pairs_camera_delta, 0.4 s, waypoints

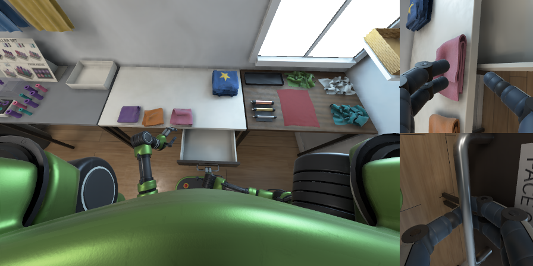R 55 261 945, 2 -31 95, 2 -95 -31, 0, tips 0 -3 143, 12 1 144, -12 2 144. L -162 8 840, 52 -39 76, -2 88 47, 40, tips 0 29 145, 12 -28 147, -12 -29 147. Base. Head 0 66. Camera 1640, 0 -41 -91

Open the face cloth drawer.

R: position x=+1 y=+23 z=-11 rotation rx=-4.2 ry=-0.1 rz=+0.0 thumb thumb_x=+0 thumb_y=+19 thumb_z=-12 index index_x=+0 index_y=-13 index_z=-7 middle middle_x=+0 middle_y=-12 middle_z=-7 | L: position x=+0 y=+0 z=+0 grip=+1 thumb thumb_x=+0 thumb_y=+0 thumb_z=+0 index index_x=+0 index_y=+1 index_z=+0 middle middle_x=+0 middle_y=+0 middle_z=+0 | base forward=+0 left=+0 turn_left=+0.0
